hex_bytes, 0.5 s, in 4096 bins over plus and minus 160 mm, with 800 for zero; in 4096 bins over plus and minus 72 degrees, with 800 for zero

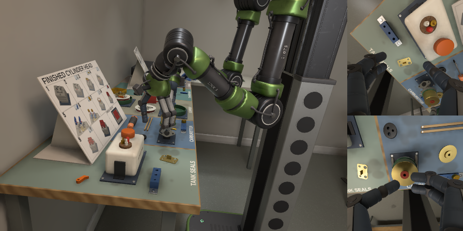R 9 296 887, -2 100 0, 5 0 100, 18, tips 0 -18 129, 12 17 131, -12 17 131. L -32 266 658, 1 100 1, -73 0 68, 68, tips 0 43 145, 12 -42 147, -12 -42 147. Base. Camera 426, 3 34 94, 100 -9 0

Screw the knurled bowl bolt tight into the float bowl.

7FA7FD71F800800800DA2800800800800800800800800800800800800800800800744800800800800800800800800800800800800
